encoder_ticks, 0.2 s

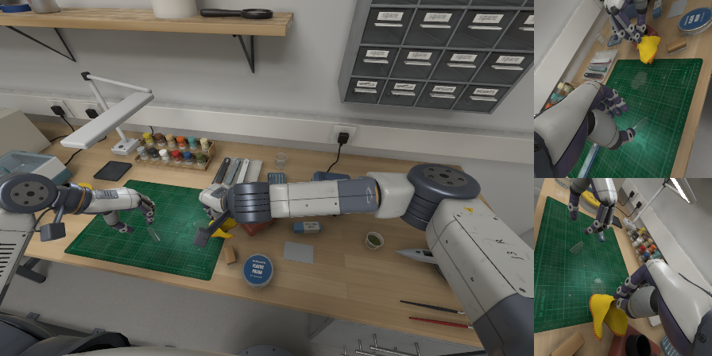R joints 79 5 -94 108 -142 57 -122, 411 208 110, 11 17 -98, 52 83 21, 0, tips 14 39 125, 22 48 125, 6 50 126, -12 47 121, -28 88 110. L joints -21 47 40 125 82 -89 -31, 355 400 103, 0 -1 -100, -76 65 0, 30, tips 15 -24 124, 21 -70 125, 4 -70 125, -13 -70 121, -28 -72 109. Torso joints 639. Camera 130 14 572, 69 12 -71, 17 -98 0
2947,2108,974,3278,432,2695,663,0,14,39,125,22,48,125,6,50,126,-12,47,121,-28,88,110,1810,2580,2506,3471,2977,1031,1697,30,15,-24,124,21,-70,125,4,-70,125,-13,-70,121,-28,-72,109,639

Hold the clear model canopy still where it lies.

done
